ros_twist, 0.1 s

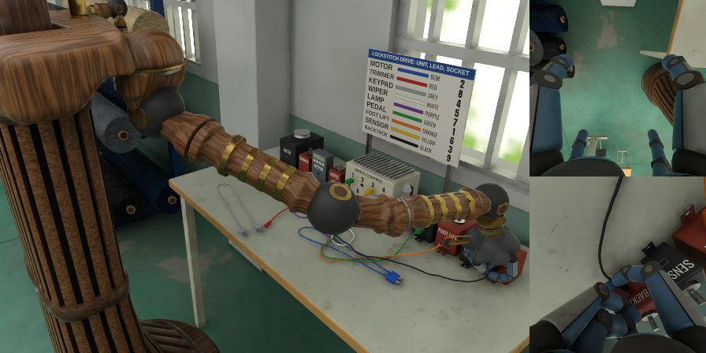R 739 -790 837, 36 -4 -93, 93 -8 36, 0, tips 0 33 125, 10 -10 163, -1 -29 69, -9 -9 163. L 400 648 1163, 0 0 -100, 67 -74 0, 195, tips 0 110 179, 110 0 179, 0 -110 179, -110 0 179. Base. Camera -352 -1148 1640, 57 69 -45, 77 -64 -2

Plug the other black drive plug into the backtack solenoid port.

right_twist: {linear: {x: -0.035, y: 0.010, z: -0.003}, angular: {x: 0.01, y: -0.11, z: 0.04}}
right_gripper: {position: 0.000}
right_thumb: {thumb_x: 0.000, thumb_y: 0.000, thumb_z: 0.000}
right_index: {index_x: 0.000, index_y: 0.000, index_z: 0.000}
right_middle: {middle_x: 0.000, middle_y: 0.000, middle_z: 0.000}
right_ring: {ring_x: 0.000, ring_y: 0.000, ring_z: 0.000}
left_twist: {linear: {x: 0.000, y: 0.000, z: 0.000}, angular: {x: 0.00, y: 0.00, z: 0.00}}
left_gripper: {position: 0.195}
left_thumb: {thumb_x: 0.000, thumb_y: 0.000, thumb_z: 0.000}
left_index: {index_x: 0.000, index_y: 0.000, index_z: 0.000}
left_middle: {middle_x: 0.000, middle_y: 0.000, middle_z: 0.000}
left_ring: {ring_x: 0.000, ring_y: 0.000, ring_z: 0.000}
cmd_vel: {linear: {x: 0.002, y: 0.000}, angular: {z: 0.01}}
